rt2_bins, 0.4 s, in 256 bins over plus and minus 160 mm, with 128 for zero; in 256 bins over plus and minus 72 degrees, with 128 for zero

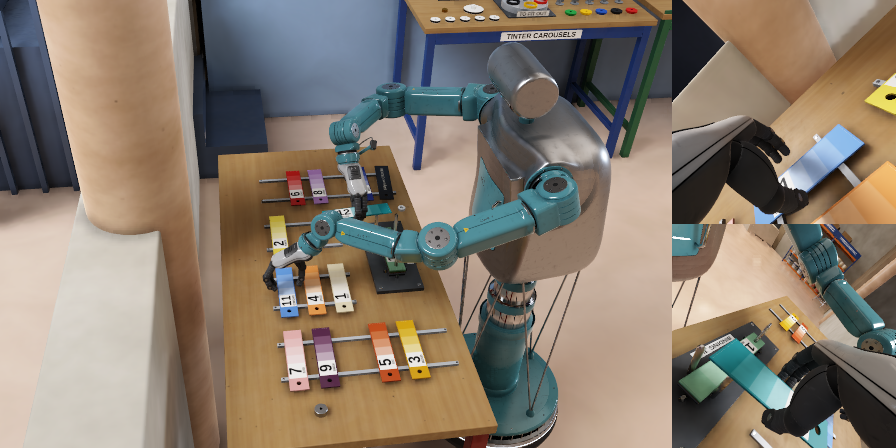R 490 -60 129, -1 0 -100, -8 100 0, 40, tips 15 19 124, 22 74 125, 4 74 125. L 706 116 42, 0 0 -100, -100 1 0, 50, tips 15 -14 124, 21 -79 125, 4 -79 125. Base. Camera 822 1532 1333, -13 -78 -61, -99 15 2

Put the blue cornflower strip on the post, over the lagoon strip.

0 115 136 129 128 128 157 187 128 128 128 128 128 128 128 128 128 128 128 128 128 128 128 122 128 128 128 128 128 128 128 128 128 128 128 128
